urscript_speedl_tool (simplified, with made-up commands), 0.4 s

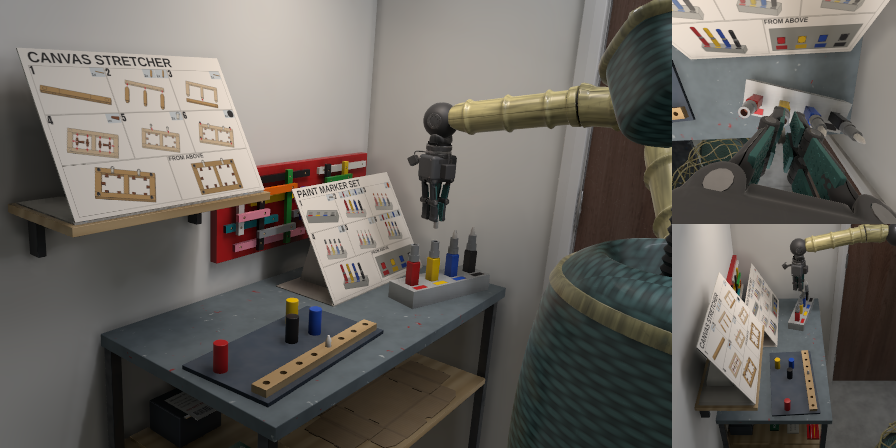R 265 350 1508, 1 100 -1, 84 0 54, 11. Base. Camera 1368, 1 25 97, 100 -5 0

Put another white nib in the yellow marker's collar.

speedl(in_tool([0.003, 0.008, 0.031, 0.00, 0.00, 0.01]), a=5)
rq_move(255)
set_base([0.000, 0.000, 0.000])
